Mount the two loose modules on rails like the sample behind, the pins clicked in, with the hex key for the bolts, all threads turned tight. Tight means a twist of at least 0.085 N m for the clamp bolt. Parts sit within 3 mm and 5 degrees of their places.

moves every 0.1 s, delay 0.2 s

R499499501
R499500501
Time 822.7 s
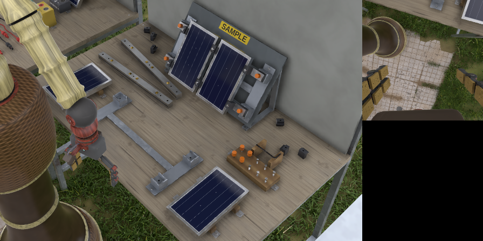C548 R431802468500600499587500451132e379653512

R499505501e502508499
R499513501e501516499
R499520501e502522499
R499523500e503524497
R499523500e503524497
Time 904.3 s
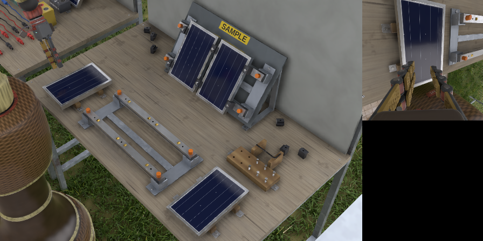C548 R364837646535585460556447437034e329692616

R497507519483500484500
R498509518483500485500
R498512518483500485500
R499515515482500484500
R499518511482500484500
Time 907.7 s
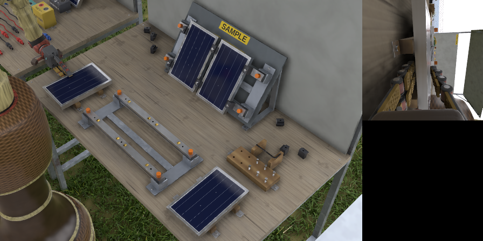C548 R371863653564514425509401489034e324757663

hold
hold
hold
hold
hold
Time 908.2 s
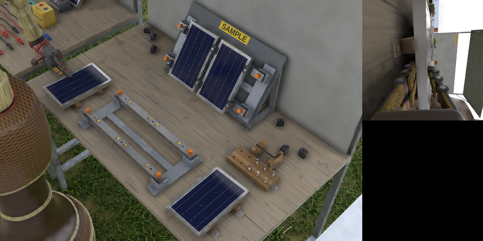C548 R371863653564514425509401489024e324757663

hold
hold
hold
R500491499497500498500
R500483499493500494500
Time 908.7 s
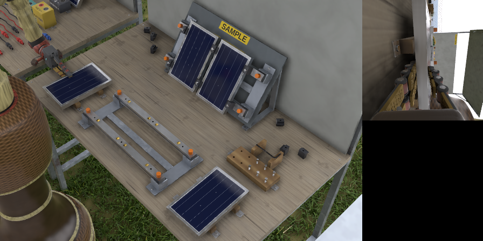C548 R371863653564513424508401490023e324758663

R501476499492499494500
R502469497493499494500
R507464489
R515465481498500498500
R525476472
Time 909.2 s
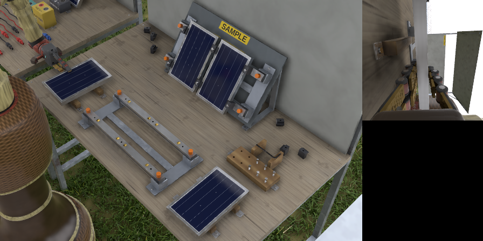C548 R371854653565500424500400500021e324757664

R531490466498500499500
R533497464
R533498464
R533498464499500499500
R533498463499499499500
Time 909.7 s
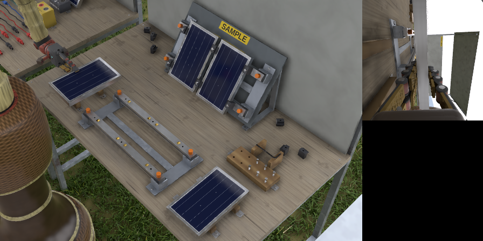C548 R385845639566499425499400501021e334746658

R532499463
R532498463
R533498463
R533499464499499499500
R533499463
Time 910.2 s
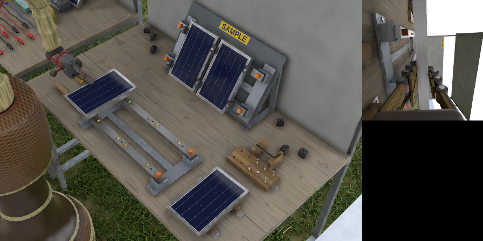C548 R403845619567499426499400500021e350743651

R532499464
R531501465
R528505470499500499500
R517512480
R507516491
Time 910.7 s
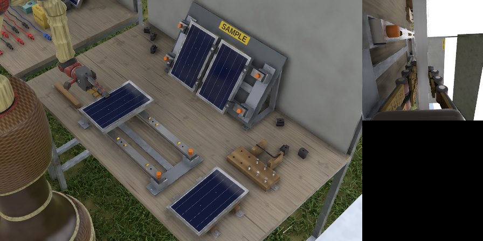C548 R422845600568499426499400500021e367743640

R501511498
hold
hold
hold
R501500498499499499500
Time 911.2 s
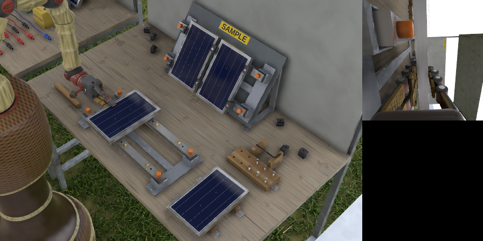C548 R426852595568499426499400501021e373748638

R502503498
R501505498498499498500
R500504498
R499503499
R499502500
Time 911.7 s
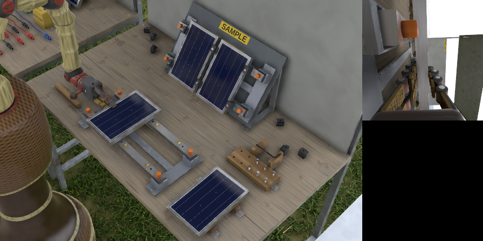C548 R427853595568499427499400501021e374751638

hold
hold
R500499498
hold
hold
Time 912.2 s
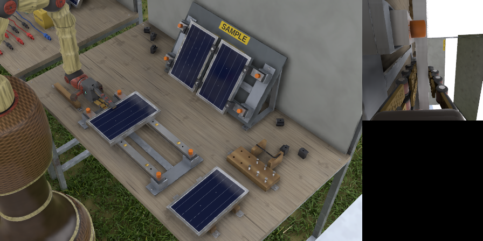C548 R426855596568497427498400501021e374753639

R499498498
hold
R499498498
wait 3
R500499498501500501513
hold
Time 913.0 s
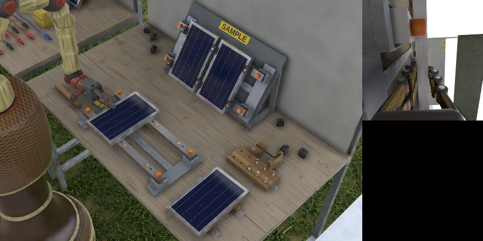C548 R426855595568497427498400501021e373753639

hold
hold
hold
hold
R496498503
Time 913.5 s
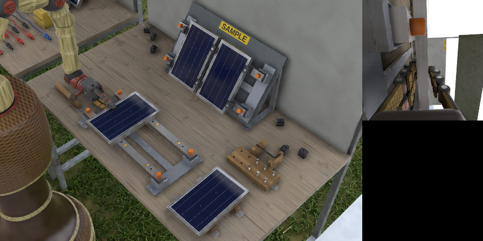C548 R426855595568498427498400501031e373752639

R489498510
R485495516
R484490517
R487483513501500502500
R492475505504501505500
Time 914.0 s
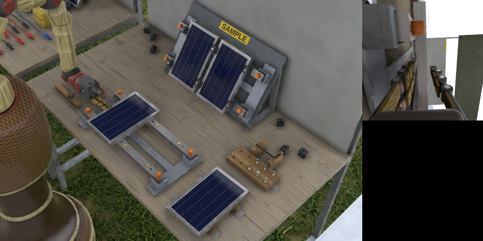C548 R422854599569499427499400501034e369752642

R495474500509502510500
R497481498514503515500
R498487498516503518500
R498490499517503519500
R498490499517504519500
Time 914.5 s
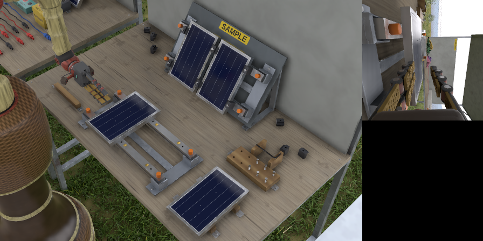C548 R418844603566517427513402488034e362729637

R498490498517504519500
R497490497517504520500
R497490497516504520500
R497489497516504520500
R497489497517504520500
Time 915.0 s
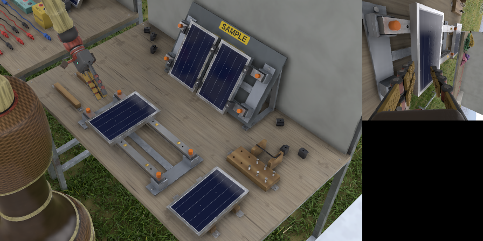C548 R416839602548561436545421458034e359700616

R497489497517504520500
R497490496516504520500
R497490496516504520500
R497490496516504520500
R497490496515503519500
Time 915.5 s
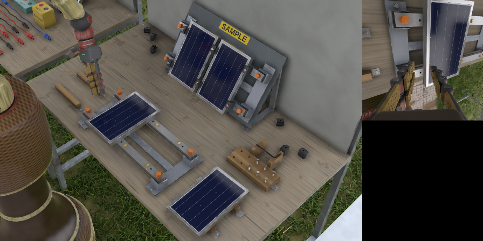C548 R415834601516589458564458436034e360684597

R497490497514503518500
R497492498510503514500
R497496499505501507500
hold
hold
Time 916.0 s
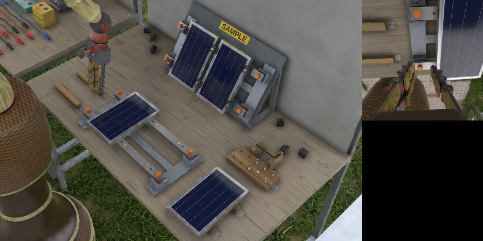C548 R414829600484597482568498426034e366679586

hold
R499499499
hold
hold
R499499500
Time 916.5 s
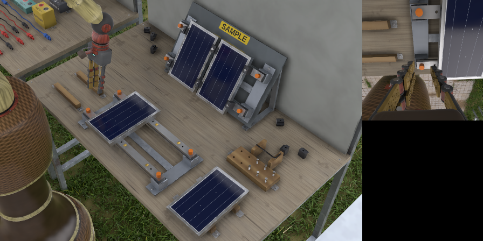C548 R413829600482597483568500427034e366680586

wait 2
R499499499
hold
B500497500
B500492500
B500487500
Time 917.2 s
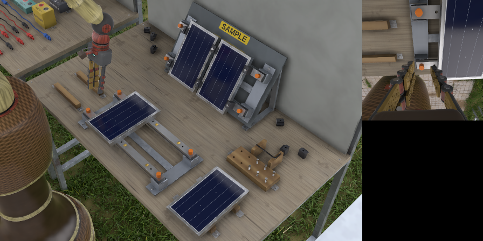C548 R413829600482597483568500427034e367680586

B501481500
B501475500
B501470500
B501465500
B501460500
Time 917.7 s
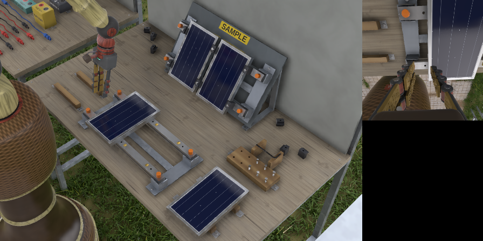C548 R420829593482597483568500427034e372680580

B501456500
B502452500
B502448500
R500499499 B502444500
B502441500
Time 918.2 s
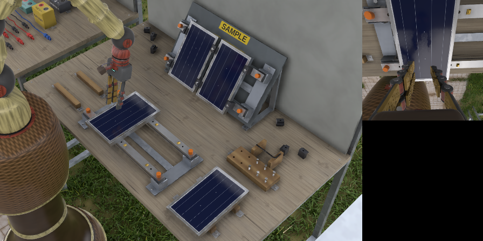C548 R436829576483597483568500427034e388680564

B502438500
B501435500
B502434500
B502433500
B502431500
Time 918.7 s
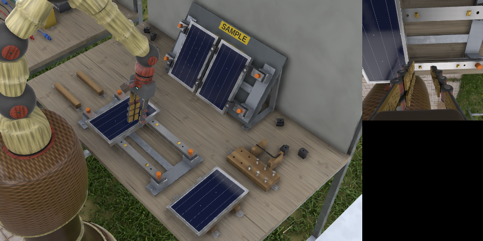C548 R459829551482597483568500427034e410680540

B502430501
B502431501
B502431500
B502432500
B502434500
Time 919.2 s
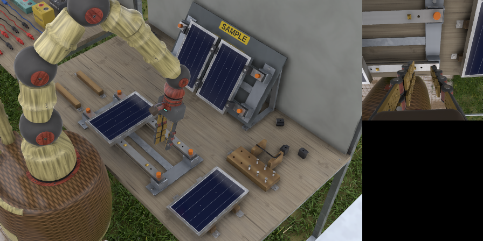C548 R485829524482597483568500427034e436680513

B502435500
B502437500
B502440500
B502443500
B501446500
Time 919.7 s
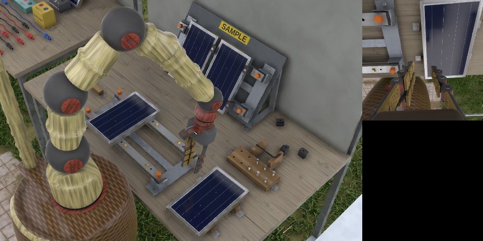C548 R510829499482597483568500427034e461680487

B501450500
B501455500
B502459500
B501464500
B501469500
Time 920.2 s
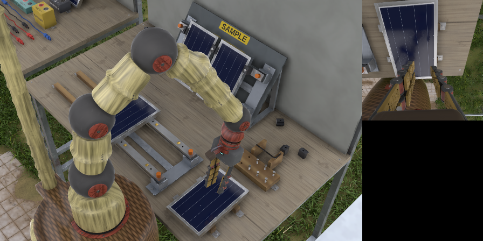C548 R529829479482597484568500427034e480680467

B501474500
B501479500
B500485500
B500490500
hold
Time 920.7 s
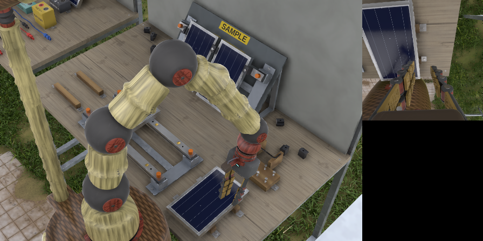C548 R538829469482597483568500427034e491680455

hold
hold
R489503499508501502500
R479508497517503504500
R472510496523504505500
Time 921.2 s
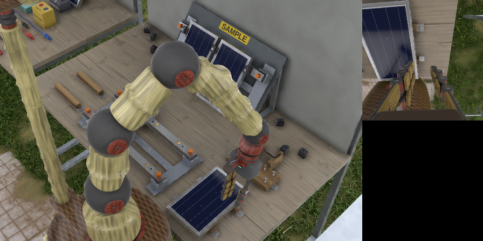C548 R540829467482597483568500427034e493680453

R471510496526504506500
R473510497523504505500
R479508499519503504500
R487504501511502502500
hold
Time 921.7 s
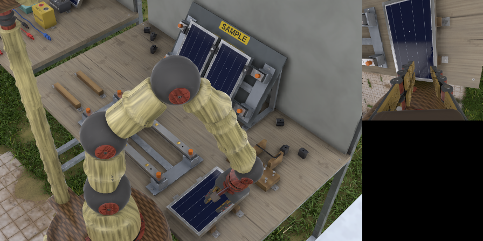C548 R525836466473593525562537430034e493680442

hold
hold
hold
hold
R508501498507499506500
R517503496513499512500
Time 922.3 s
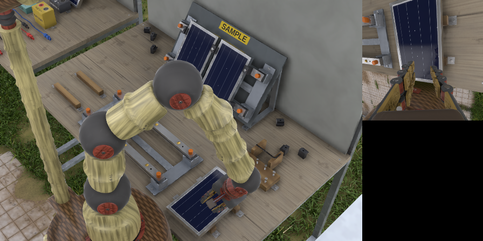C548 R523837466472591531560542432034e495682439

R523506495516499515500
R524506495517499516500
R522507495518499516500
R520508495518499516500
R519510496517500516500
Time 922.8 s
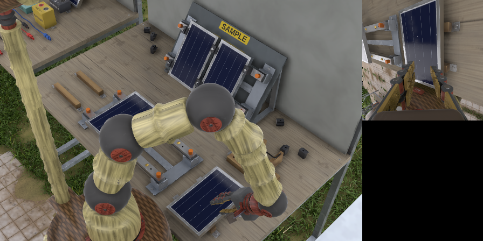C548 R533839464454574548550567445034e515695432

R518512498517500516500
R515515499518500515500
R511519499517500515500
R505524500515500514500
R500527502513500512500
